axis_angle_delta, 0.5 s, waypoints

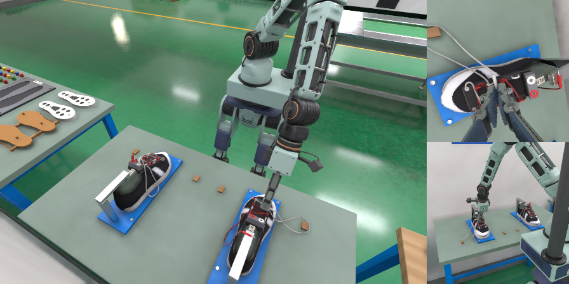R 538 219 135, 45 -1 -89, 89 -1 45, 4. Base. Camera 892 206 698, -64 -30 -71, -44 90 2

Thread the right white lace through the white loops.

position: 0.0 -0.1 0.0; rotation: -0.75 -0.62 -0.21 0.2; gripper: 0.0
